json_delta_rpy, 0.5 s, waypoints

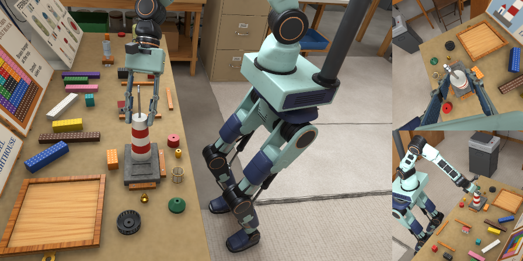R 532 133 164, 24 51 -83, 91 -41 1, 46. Camera 643 755 644, -32 -70 -64, -94 34 9

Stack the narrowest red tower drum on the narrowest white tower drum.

{"arm": {"position": {"x": -2.9, "y": -5.4, "z": 8.2}, "rotation": {"roll": -0.1, "pitch": 0.1, "yaw": 0.0}, "grip": 0.42}}
